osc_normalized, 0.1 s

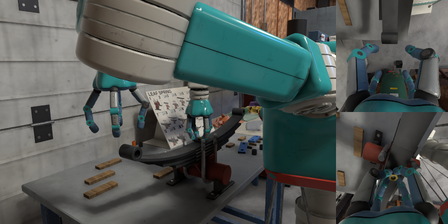R 346 28 154, 0 0 -100, -84 55 0, 11, tips 0 -8 121, 12 0 122, 0 16 124, -11 0 122. L 377 366 264, -1 -1 -100, -78 -63 1, 77, tips 0 45 123, 45 0 123, 0 -45 123, -45 0 123. Base. Camera 18 755 381, 51 -84 -17, -86 -52 -3

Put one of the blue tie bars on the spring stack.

[0.000, 0.000, 0.000, 0.000, 0.000, -0.055, 1.00, 0.000, 0.000, 0.000, 0.000, 0.000, 0.000, 0.000, 0.000, 0.000, 0.000, 0.003, 0.006, 0.000, 0.000, 0.000, 0.000, 0.000, 0.000, -0.21, 0.000, 0.000, 0.000, 0.000, 0.000, 0.000, 0.000, 0.000, 0.000, 0.000, 0.000, 0.000, 0.000, 0.000, 0.000]
